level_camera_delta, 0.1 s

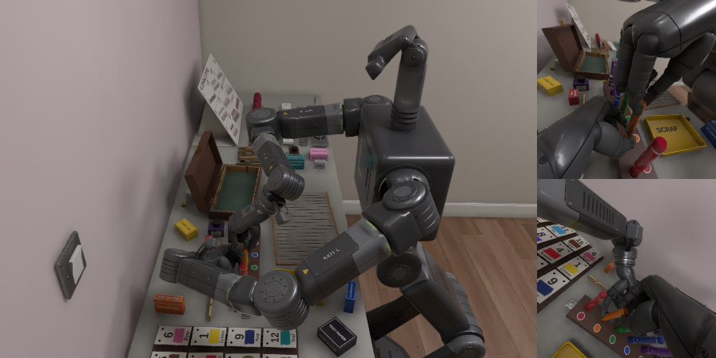R -49 830 904, 0 100 0, -100 0 -8, 0, tips 9 35 124, 22 56 125, 6 45 76, -10 40 68, -21 40 61. L -53 909 905, 75 67 -1, -1 0 -100, 4, tips 15 -32 124, 16 -59 125, 7 -44 66, -10 -41 59, -22 -41 54. Base. Camera 980, 1 56 83, 100 -2 0

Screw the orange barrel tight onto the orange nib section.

R500500500500500500499t508506498i496494498m500500500r500500500l500500500 L500500500500500500496t500496499i500505498m500500500r500500500l500500500
